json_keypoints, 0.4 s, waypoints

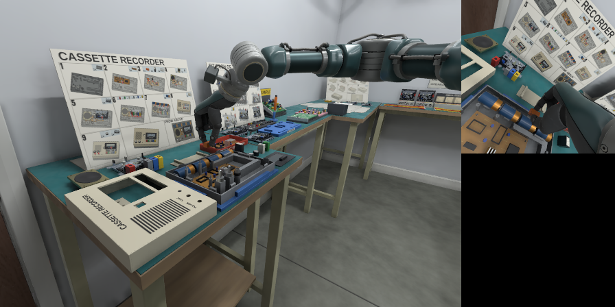R 608 -111 80, 0 1 -100, 100 9 0, 1, tips 15 35 124, 16 57 125, 6 45 63, -10 43 56, -22 42 51. Base. Camera 180 279 253, 62 -70 -34, -74 -67 3
{"arm": {"points": [607.7, -112.7, 199.7, 597.3, -112.3, 79.7, 618.5, -110.5, 79.7], "thumb": [15.1, 34.6, 123.9], "index": [16.3, 56.8, 125.0], "middle": [6.4, 45.0, 62.6], "ring": [-10.1, 43.2, 55.8], "little": [-22.1, 42.2, 51.0]}, "base": [0.0, 0.0, 0.000]}

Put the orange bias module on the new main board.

{"arm": {"points": [543.3, -39.3, 195.5, 533.6, -38.6, 75.5, 553.5, -36.9, 75.5], "thumb": [16.2, 45.2, 121.0], "index": [17.8, 47.1, 121.6], "middle": [6.4, 45.2, 63.3], "ring": [-10.2, 43.5, 55.5], "little": [-21.3, 41.3, 50.9]}, "base": [0.0, -0.1, 0.000]}
